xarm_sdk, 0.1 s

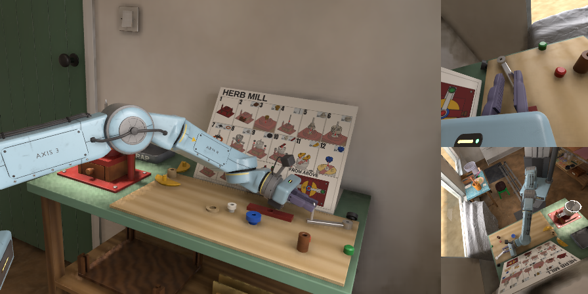R 859 49 52, 67 -71 -23, -73 -69 0, 18. Base. Camera 410 -625 429, 29 91 -30, 96 -28 7
arm.set_servo_cartesian([859.4, 49.2, 52.2, -178.9, -76.5, -47.6])
arm.set_gripper_position(209)
base.move(0.0, 0.0, 0.0)

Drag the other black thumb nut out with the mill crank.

arm.set_servo_cartesian([856.8, 45.8, 52.7, -178.9, -76.2, -45.8])
base.move(-0.1, -0.2, 0.0)
